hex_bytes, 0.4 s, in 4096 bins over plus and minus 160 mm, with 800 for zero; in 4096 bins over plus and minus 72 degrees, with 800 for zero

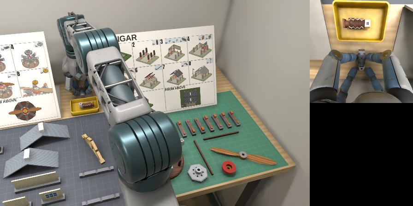R -259 668 788, -1 100 3, -88 -3 47, 42, tips 0 -31 157, 31 0 157, 0 31 157, -31 0 157. Base. Camera 688, 3 68 73, 100 -5 0

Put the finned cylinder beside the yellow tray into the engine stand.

800800800800800800D158008648027A28008048007A6800858800800800800800
